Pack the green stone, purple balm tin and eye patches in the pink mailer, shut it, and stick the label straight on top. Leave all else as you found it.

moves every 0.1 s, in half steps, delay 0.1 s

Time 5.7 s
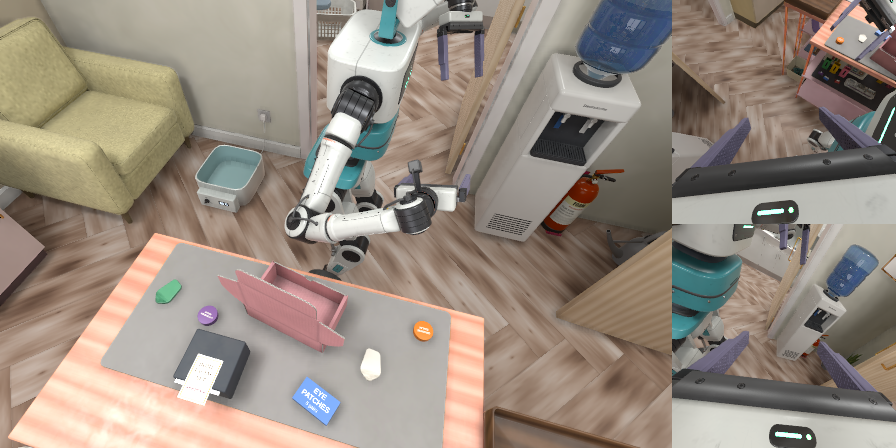C553 R576659411547540579587467465128e486676384 L605640497515579440410486459128e621626596

B533500498
B525500498
B517500499
B509500499
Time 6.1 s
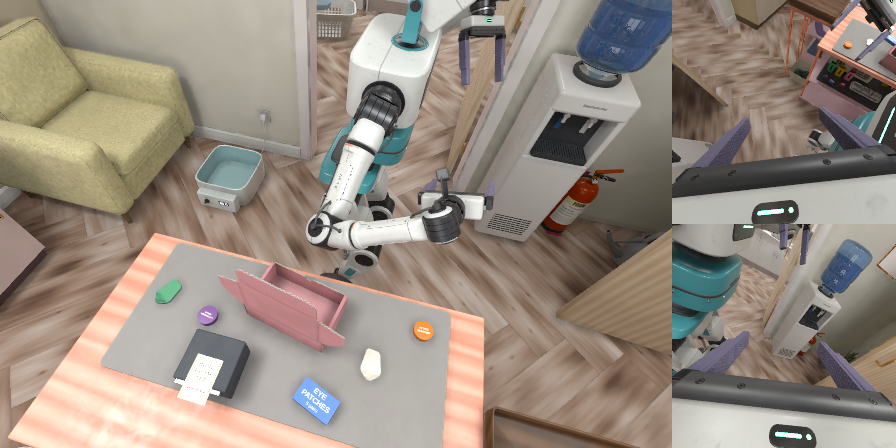C553 R589660406547540579587467464128e500676379 L618640492515579440410486460128e636626590

hold
hold
hold
hold
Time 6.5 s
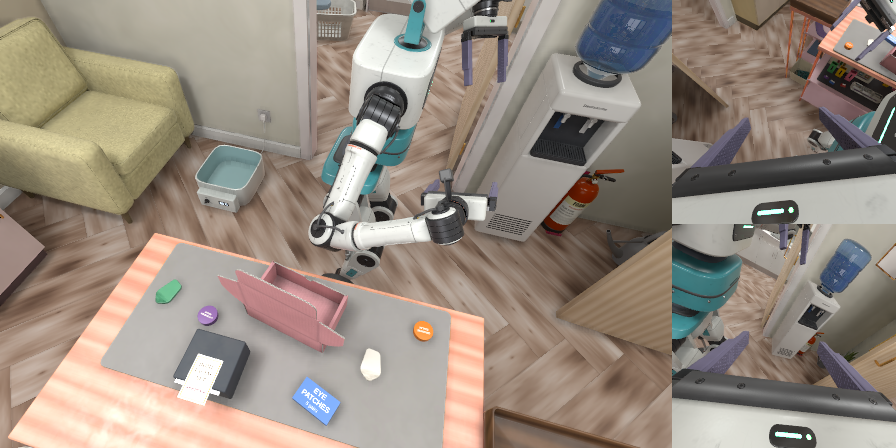C553 R589659406548540579587467464128e502676379 L619640492515579440409486460128e639626589

hold
B500500499
B501500495
B502500489
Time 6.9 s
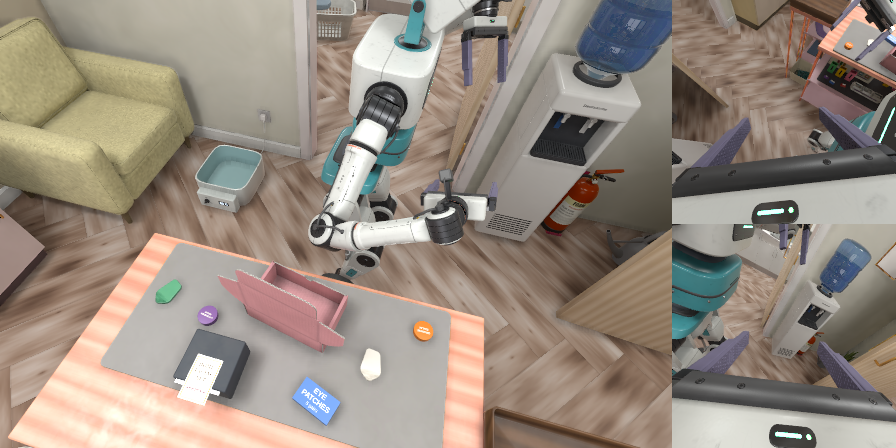C553 R589659406548540578587467464128e502676379 L619640492515579440409486460128e639626589

B504500483
B505500477
B506500472
R499500499 B507500467
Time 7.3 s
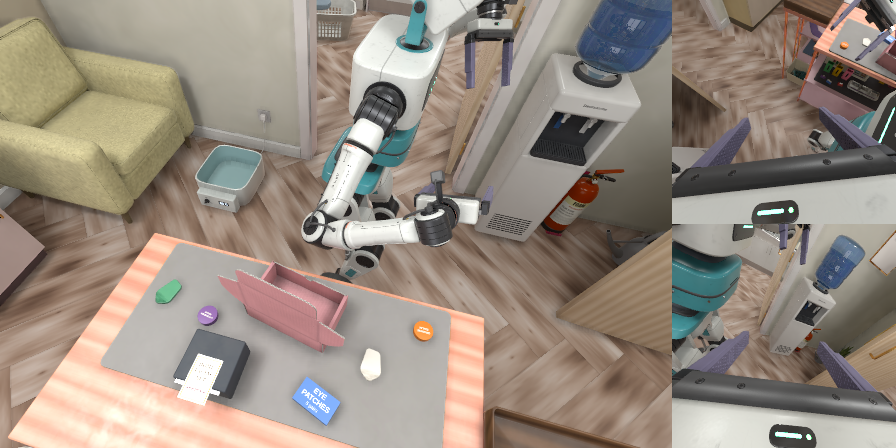C553 R586659402552540575585467459128e497676380 L620640486511579439407486465128e644626584

B508500462
B509499456
B510499451
L500500497 B511499447
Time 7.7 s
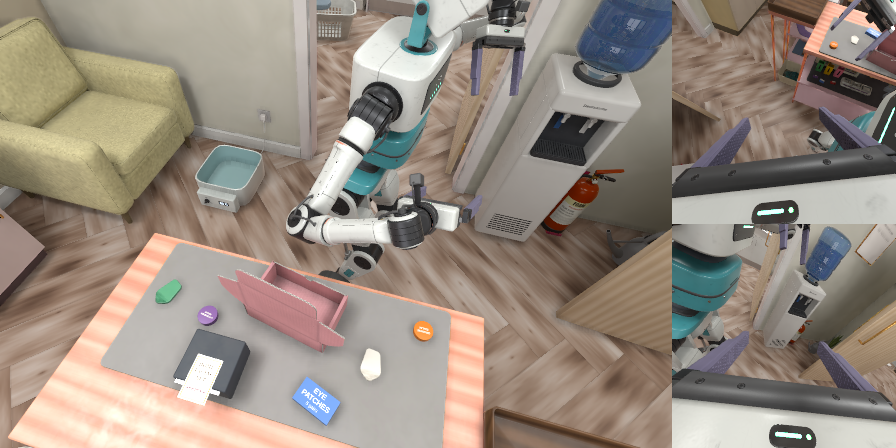C553 R577659396561540568579467448128e487676385 L622640475503579438404486477128e657626570

B512500443
B513500439
B514499435
B515499431
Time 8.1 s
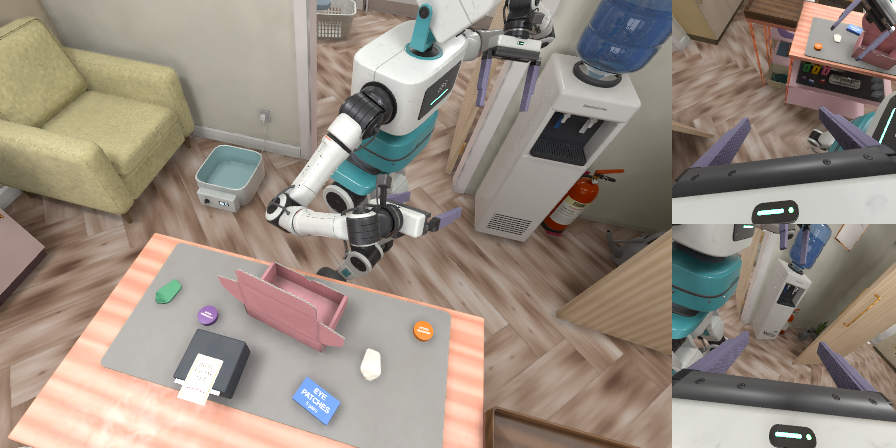C553 R563659389573540556568467435128e474676394 L622640458492579439401486495128e673626546

L499500499 B515499428
R499500501 B516499425
R499500501 B516499423
B516499420
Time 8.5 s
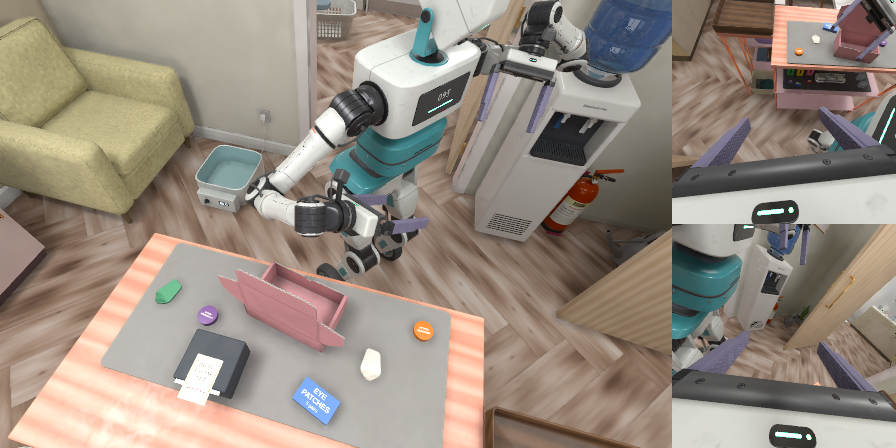C553 R544659383584539538552467421128e459676408 L617640438479579442402486517128e687626512

B517498419
B518498417
B518499416
B517499416
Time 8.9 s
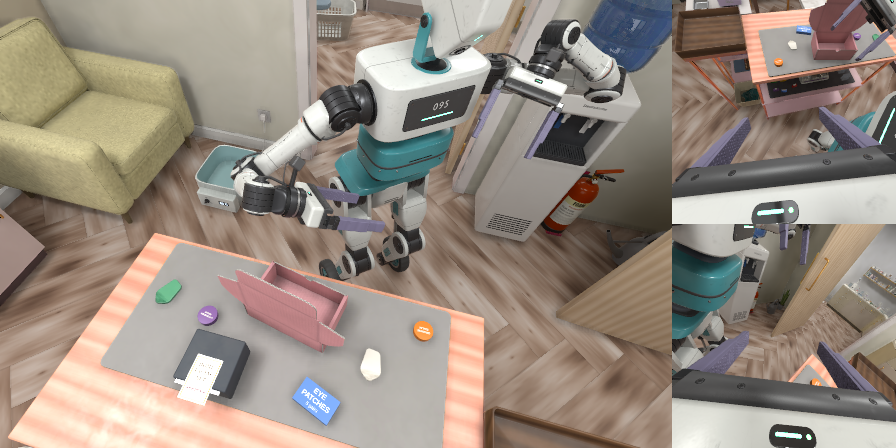C553 R522659382590539516530467411128e446677427 L607640417465579449410486541128e693626472

B517499416
B518499416
B518499416
B517498417
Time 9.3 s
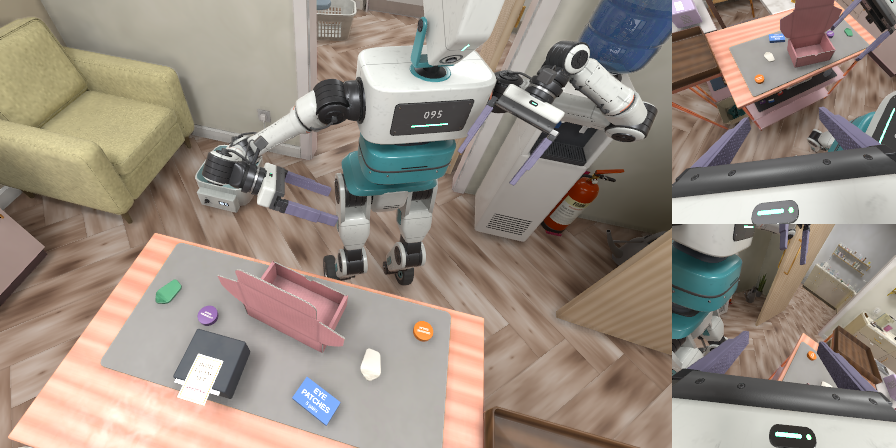C553 R501659387592539492506467406128e439677451 L591640399453579460424486563128e688626430

R499500501500500500500 B517498419
R499500501 B517499421
B516499423
B515499425
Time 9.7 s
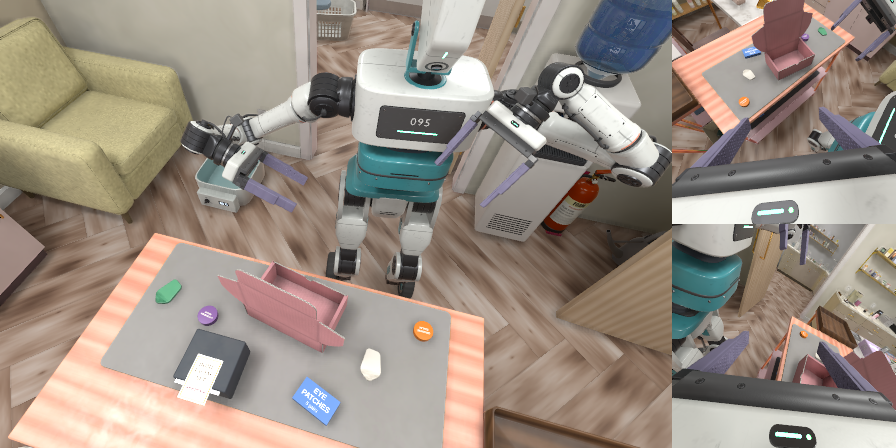C553 R482659397587539470483467407128e437677474 L572640386445579473441486580128e674626392

B515499428
R500500500 B515499431
B514499434
B513499438
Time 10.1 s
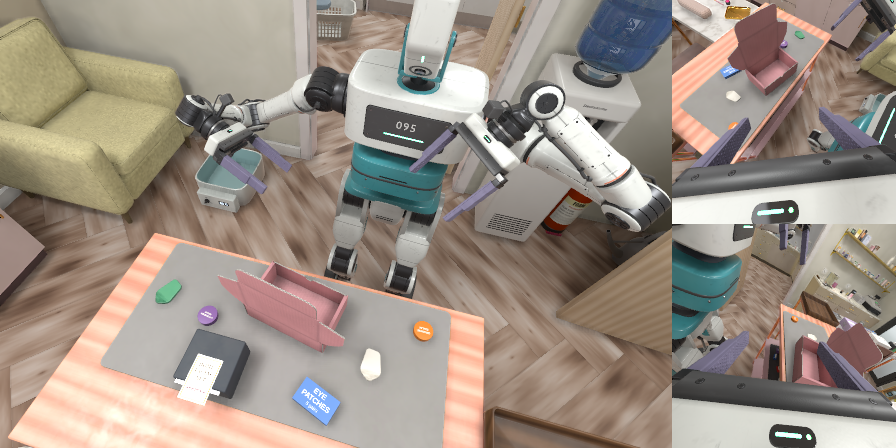C553 R467659409578539451463467413128e441677495 L553640379440579486460486591128e653626362

B512499443
B511500447
B510500451
R501500499 B509500456
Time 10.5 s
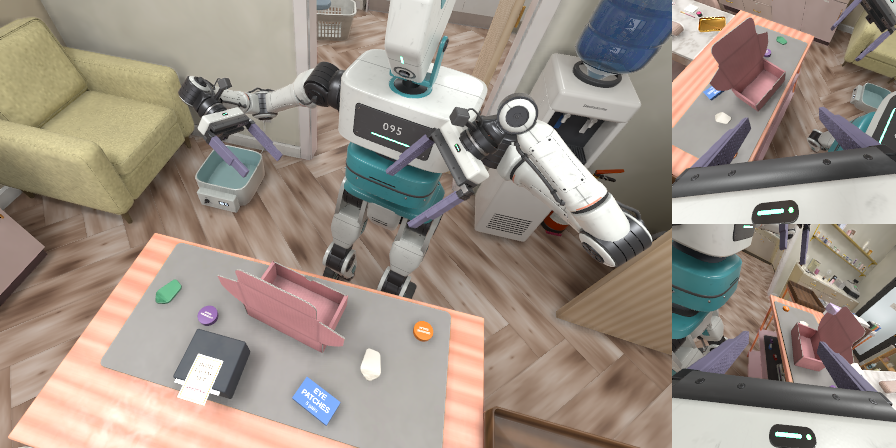C553 R458659421569539439449467421128e447677510 L537640376439579496477486596128e632626341

B508500461
B507500467
L503500500 B506499472
B505499477
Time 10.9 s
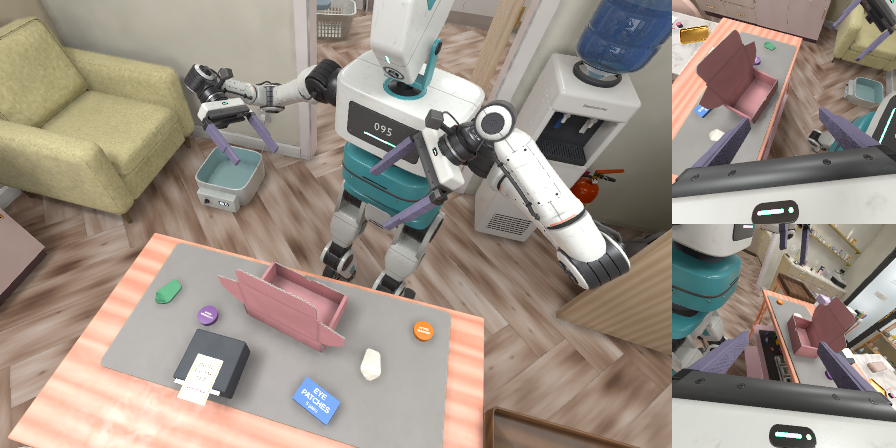C553 R453659429561539431440467427128e453677520 L527640376439579503488486598128e616626330

R500500500 B504500483
B502500489
B501500494
hold
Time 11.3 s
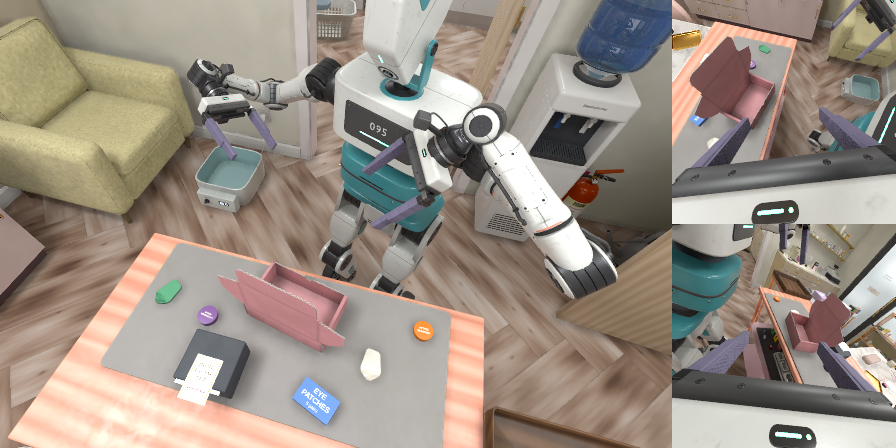C553 R452659433558539429437467430128e456677524 L523640376439579506492486599128e608626325

hold
R499502496500500500460 L500502497500500500460
R490512487503506500460 L497510483499506499460
R479524473507512499460 L493520465496512496460
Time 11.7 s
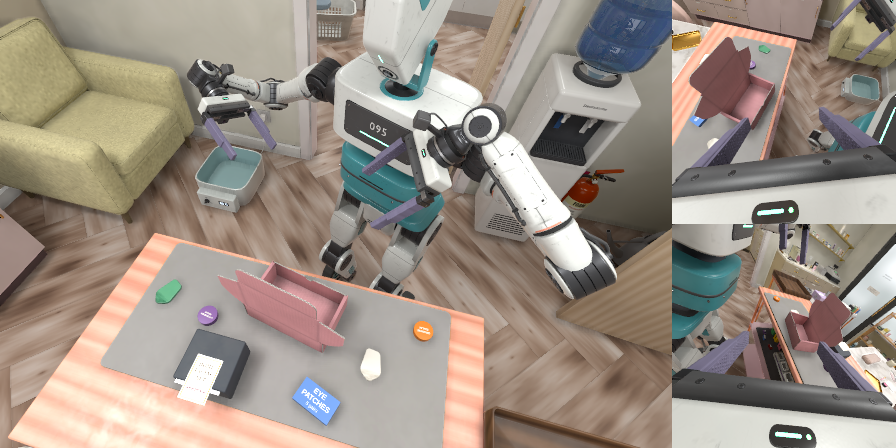C553 R451660432557540428436467431128e456676524 L523640376439579506493487599128e608626325

R468542455513520496460 L488532444496518493460
R460558444516526496465 L485542424494522492469
R460566441517530494500 L485548412491522492500
R463568441518532496500 L488548410491524492500
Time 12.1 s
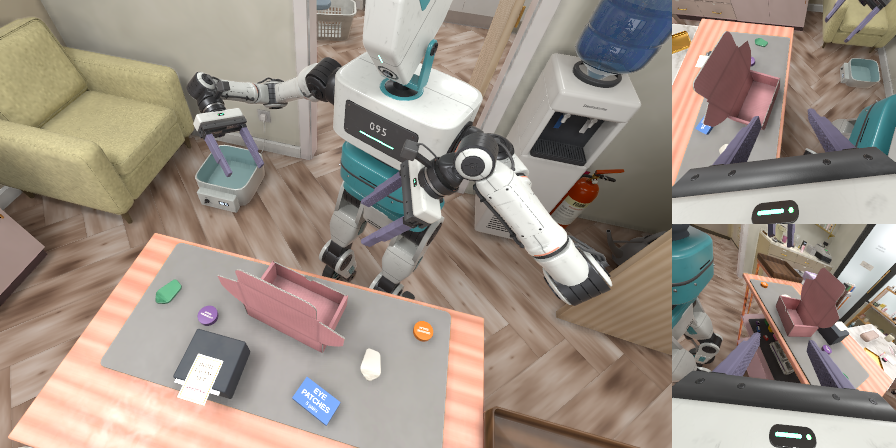C553 R444670422547545424425476439080e455676524 L520648362445582512507490599078e612634326

R463562441518532496500 L489548408491524492500
R461554440518532496500 L491548407491522492500
R460546438518532496500 L492546405493522493500
R460538438518532496500 L492544405493520493500
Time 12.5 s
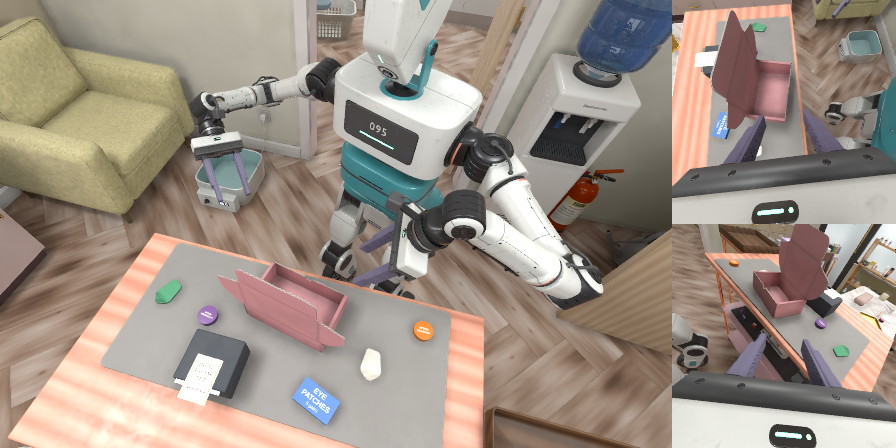C553 R436683409531555422412487455066e451673523 L517659342453586517524494597070e613640326

R458530437518532496500 L492546405491520494500
R458524437518532496500 L492546405491518494500
R457518438517532494500 L491548407493518493500
R456514440517532494500 L486548408493518493500
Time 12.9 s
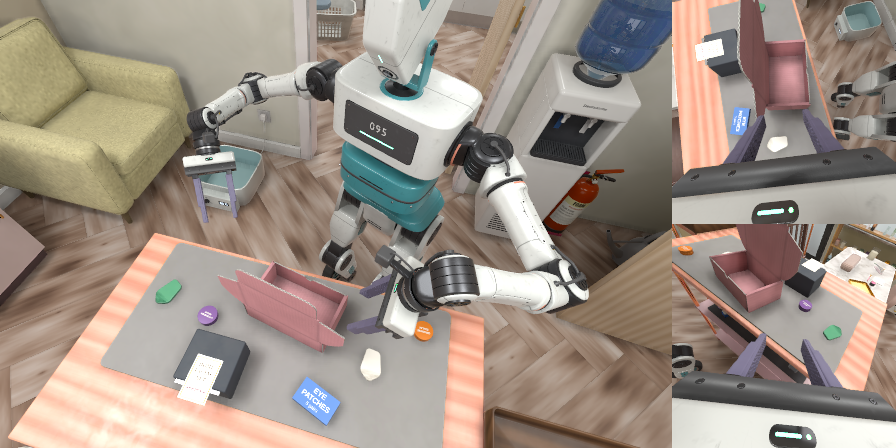C553 R427690396516565425403495475066e440665517 L516669321460589520539497592070e608644326

R457512441518532496500 L479552410491516494500
R456510442518532496500 L472554414491514494500
R457510444518532496500 L465558421493514496500
R458510445518532496500 L454562430493514496500
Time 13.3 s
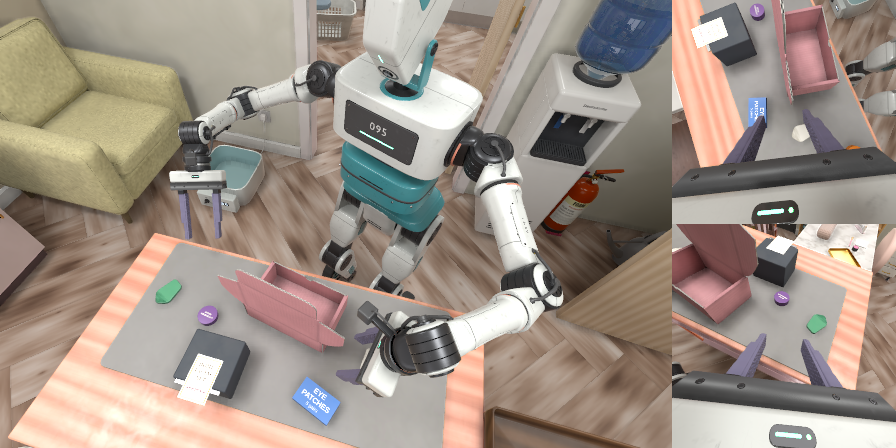C553 R417693383502574433400501499066e433668499 L511681302467592521550498587070e596645324

R460508447517530497500 L443564438493512496500
R458508448517530497500 L437566450494510497500
R459508451517532494500 L447572468494508497500
R461508451517532494500 L462572485
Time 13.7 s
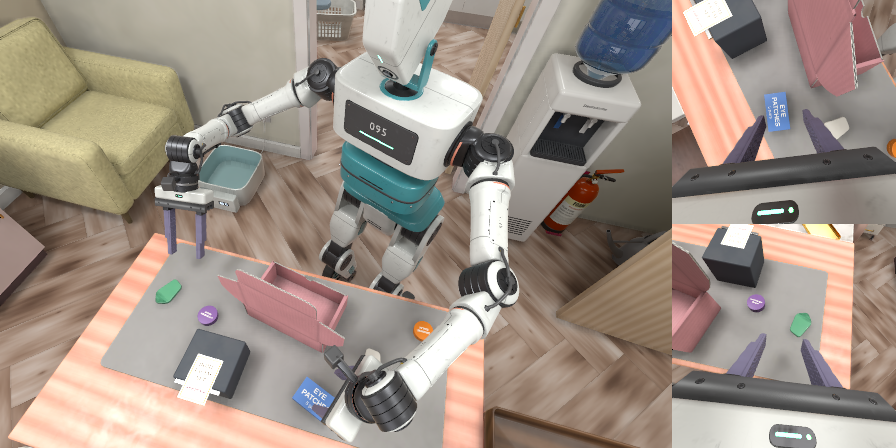C553 R408695371491583445403504522066e430669478 L500696290472593522558498582070e575644326

R463510452518530496500 L474556495496502501500
R463510455518530496500 L486538500
R464512457517530497500 L493518501
R467516459517528497500
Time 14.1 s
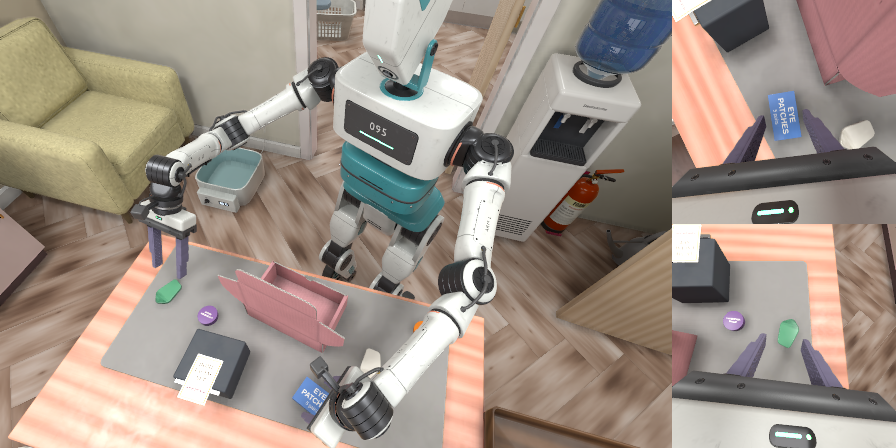C553 R400697361483590460411503545066e431663457 L496708289472594521559499581070e567646329

R473530468514524497500
R479546473510516498500
R486546483503508500500
R494536492
